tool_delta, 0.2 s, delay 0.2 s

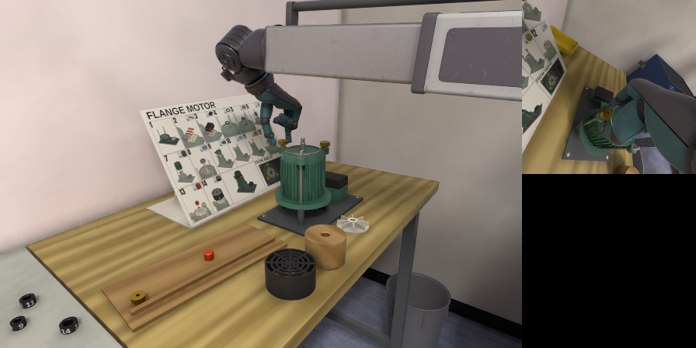R 38 185 779, -2 100 -1, 86 2 51, 9, tips 14 29 122, 15 73 123, 7 33 70, -8 29 64, -17 31 56. Base. Camera 1194, -1 33 94, 100 4 0

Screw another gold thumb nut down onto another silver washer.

R497497500500500500491t500499500i501490498m500500500r500500499l500500500
